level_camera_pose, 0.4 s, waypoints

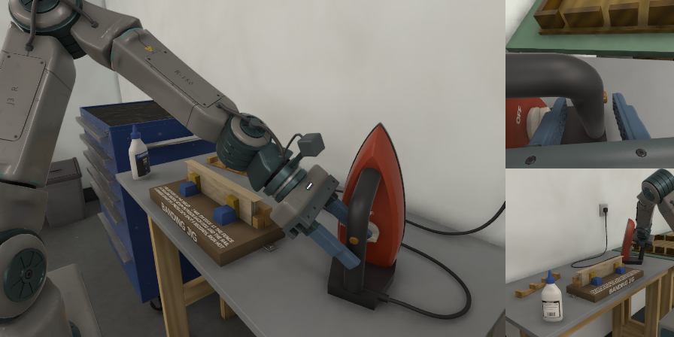R 143 258 372, 72 61 -34, -55 20 -81, 50. Base. Camera 364, -1 34 94, 100 2 0
R536564343572561466445520419050 B500500500

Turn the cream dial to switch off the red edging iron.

R524554349573561467444524421050
